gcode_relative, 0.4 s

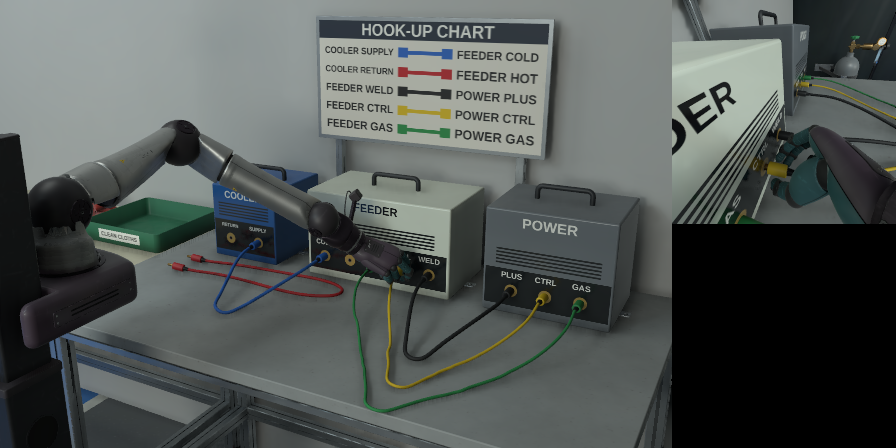R 685 -367 878, 62 0 -79, 0 -100 0, 22, tips 15 28 125, 24 65 125, 7 65 126, -10 40 63, -21 39 58. Base. Camera -820 -1113 1547, 81 49 -31, 51 -86 -2

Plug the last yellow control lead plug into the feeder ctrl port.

G91 G1 X0.0 Y0.0 Z0.0 A0.0 B0.0 C0.0 S14.4
M100 (thumb) -0.2 6.0 0.0
M100 (index) 0.0 -5.1 0.0
M100 (middle) -0.8 -4.3 0.3
M100 (ring) 0.0 0.5 2.2
M100 (little) -0.3 -0.1 1.5
